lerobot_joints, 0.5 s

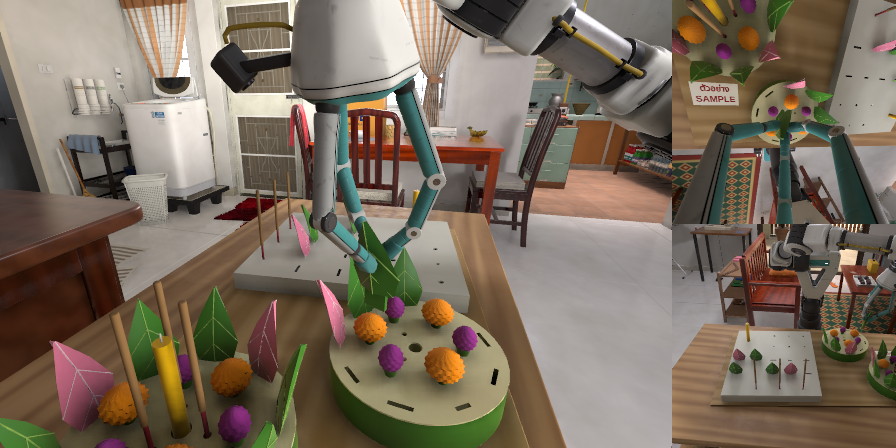R joints 131 -11 -105 56 -58 105 -4, 521 160 970, -10 -25 -96, -38 -88 27, 3, tips 0 -11 199, 4 5 197, -4 4 197. Torso joints 186. Camera 490 442 1105, 22 -91 -35, -97 -23 0
{"j1.pos": 130.8, "j2.pos": -10.5, "j3.pos": -105.4, "j4.pos": 56.4, "j5.pos": -57.6, "j6.pos": 105.1, "j7.pos": -4.0, "grip.pos": 2, "thumb_x.pos": 0.0, "thumb_y.pos": -11.2, "thumb_z.pos": 198.7, "index_x.pos": 4.3, "index_y.pos": 5.0, "index_z.pos": 197.4, "middle_x.pos": -4.2, "middle_y.pos": 3.9, "middle_z.pos": 197.0, "t1.pos": 186.1}

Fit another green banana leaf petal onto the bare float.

{"j1.pos": 126.7, "j2.pos": -17.2, "j3.pos": -105.6, "j4.pos": 58.3, "j5.pos": -61.6, "j6.pos": 101.3, "j7.pos": -11.5, "grip.pos": 21, "thumb_x.pos": 0.0, "thumb_y.pos": 20.7, "thumb_z.pos": 184.4, "index_x.pos": -16.5, "index_y.pos": -22.5, "index_z.pos": 181.4, "middle_x.pos": 16.9, "middle_y.pos": -19.5, "middle_z.pos": 182.0, "t1.pos": 186.0}
